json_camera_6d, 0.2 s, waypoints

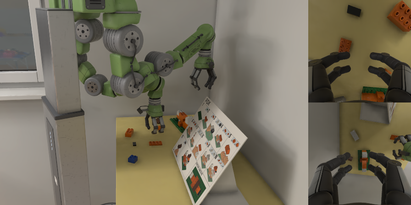R 239 -81 1413, -1 94 33, -96 9 -27, 43, tips 18 -29 147, 18 29 147, -18 28 147, -18 -28 146. L 1 145 1438, -1 94 34, -38 -32 87, 42, tips 18 29 130, 18 -28 130, -18 -29 131, -18 29 131. Base. Camera 654, 1 -94 -33
{"right": {"position": [0.239, -0.081, 1.413], "rotation": [0.285, 0.320, -0.904, -0.958, 0.088, -0.271], "gripper": 0.043, "thumb": [0.018, -0.029, 0.147], "index": [0.018, 0.029, 0.147], "middle": [-0.018, 0.028, 0.147], "ring": [-0.018, -0.028, 0.146]}, "left": {"position": [0.001, 0.145, 1.438], "rotation": [-0.925, 0.117, -0.362, -0.381, -0.316, 0.869], "gripper": 0.042, "thumb": [0.018, 0.029, 0.130], "index": [0.018, -0.028, 0.130], "middle": [-0.018, -0.029, 0.131], "ring": [-0.018, 0.029, 0.131]}, "base": [0.000, 0.000, 0.000]}

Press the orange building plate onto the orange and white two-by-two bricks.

{"right": {"position": [0.239, -0.081, 1.413], "rotation": [0.285, 0.320, -0.903, -0.958, 0.088, -0.271], "gripper": 0.043, "thumb": [0.018, -0.029, 0.147], "index": [0.018, 0.029, 0.147], "middle": [-0.018, 0.028, 0.146], "ring": [-0.018, -0.029, 0.146]}, "left": {"position": [0.004, 0.158, 1.411], "rotation": [-0.975, 0.059, -0.215, -0.223, -0.323, 0.920], "gripper": 0.042, "thumb": [0.018, 0.030, 0.130], "index": [0.018, -0.029, 0.130], "middle": [-0.018, -0.029, 0.131], "ring": [-0.018, 0.029, 0.130]}, "base": [0.000, 0.000, 0.000]}
